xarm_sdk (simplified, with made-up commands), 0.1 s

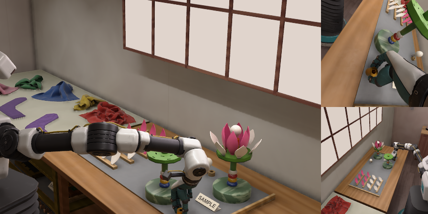R 356 -663 42, -9 -15 -98, 49 85 -18, 27, tips 15 23 125, 24 64 126, 6 67 125, -10 40 66, -22 39 59. Base. Camera -834 -1403 915, 77 54 -33, 58 -82 1
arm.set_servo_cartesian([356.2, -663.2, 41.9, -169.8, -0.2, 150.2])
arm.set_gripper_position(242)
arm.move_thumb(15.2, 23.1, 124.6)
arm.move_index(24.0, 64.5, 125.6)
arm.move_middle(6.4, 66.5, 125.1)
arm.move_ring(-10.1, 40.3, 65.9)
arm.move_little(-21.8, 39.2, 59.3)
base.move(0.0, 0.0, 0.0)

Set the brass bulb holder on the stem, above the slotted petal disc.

arm.set_gripper_position(87)
arm.move_thumb(16.2, 38.1, 121.7)
arm.move_index(22.9, 61.5, 124.6)
arm.move_middle(6.4, 59.5, 124.1)
arm.move_ring(-10.1, 40.2, 63.0)
arm.move_little(-20.8, 39.3, 56.4)
